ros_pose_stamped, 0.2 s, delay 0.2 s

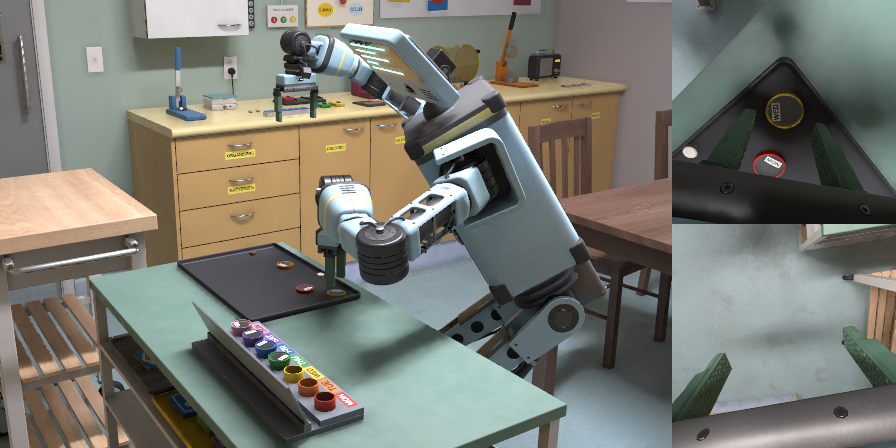R 524 -342 335, 1 0 -100, 76 65 1, 110. L 374 229 52, 1 0 -100, 31 95 0, 55. Base. Camera 272 1922 702, 6 -95 -29, -100 -6 0
right_pose: {position: {x: 0.5236, y: -0.3420, z: 0.3346}, orientation: {x: 0.421, y: 0.907, z: 0.003, w: 0.002}}
right_gripper: {position: 0.1100}
left_pose: {position: {x: 0.3737, y: 0.2294, z: 0.0515}, orientation: {x: 0.156, y: 0.988, z: 0.001, w: 0.003}}
left_gripper: {position: 0.0548}
base: {forward: 0.0000, left: 0.0000, turn_left: 0.000}

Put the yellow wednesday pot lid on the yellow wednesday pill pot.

right_pose: {position: {x: 0.5236, y: -0.3422, z: 0.3346}, orientation: {x: 0.421, y: 0.907, z: 0.003, w: 0.002}}
left_pose: {position: {x: 0.3738, y: 0.2297, z: 0.0447}, orientation: {x: 0.155, y: 0.988, z: 0.001, w: 0.004}}
